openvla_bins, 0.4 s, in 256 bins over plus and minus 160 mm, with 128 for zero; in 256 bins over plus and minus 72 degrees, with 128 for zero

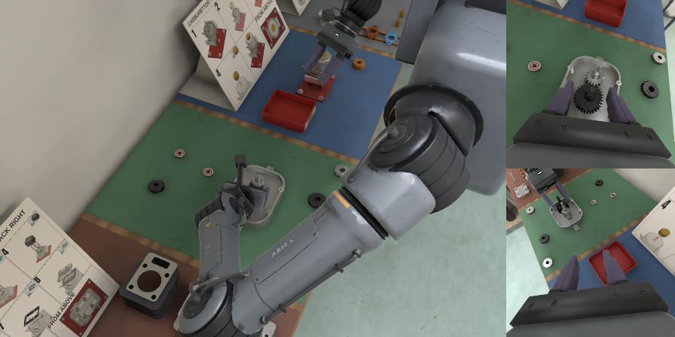R 164 -249 1329, -54 80 26, -66 -60 46, 45. L -3 53 1245, 19 -13 97, 96 22 -16, 62. Base. Camera 1068, 1 -62 -78

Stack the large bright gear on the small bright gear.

128 128 128 128 128 128 123 128 123 121 128 128 128 167 128 128 128
